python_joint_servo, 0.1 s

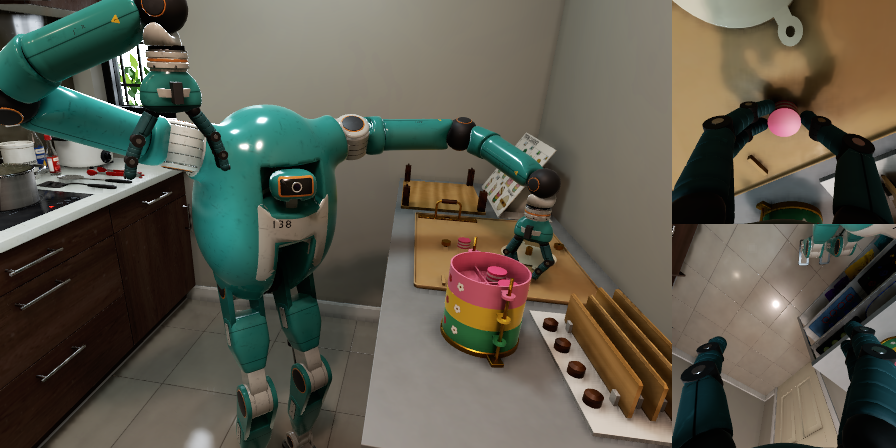R joints 109 95 -56 119 128 -113 -31, 288 -301 357, 0 0 -100, 0 100 0, 126, tips 0 -75 146, 12 74 147, -12 74 147. L joints 69 83 -72 79 -83 75 22, 472 494 31, 0 0 -100, 98 18 0, 31, tips 0 27 146, 12 -18 147, -12 -25 147. Torso joints 481. Base. Camera 989 -461 519, -77 53 -36, 56 83 3
right.servo_j([1.898, 1.659, -0.975, 2.075, 2.243, -1.965, -0.543])
right.gripper.move(0.126)
right.move_thumb(0.000, -0.075, 0.146)
right.move_index(0.012, 0.074, 0.147)
right.move_middle(-0.012, 0.074, 0.147)
left.servo_j([1.204, 1.441, -1.264, 1.379, -1.448, 1.308, 0.384])
left.gripper.move(0.031)
left.move_thumb(0.000, 0.027, 0.146)
left.move_index(0.012, -0.018, 0.147)
left.move_middle(-0.012, -0.025, 0.147)
torso.move(0.481)
base.move(0.000, 0.000, 0.000)

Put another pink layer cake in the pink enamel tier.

left.servo_j([1.210, 1.443, -1.262, 1.381, -1.447, 1.315, 0.386])
left.gripper.move(0.015)
left.move_thumb(0.000, 0.022, 0.145)
left.move_index(0.012, -0.015, 0.146)
left.move_middle(-0.012, -0.022, 0.146)
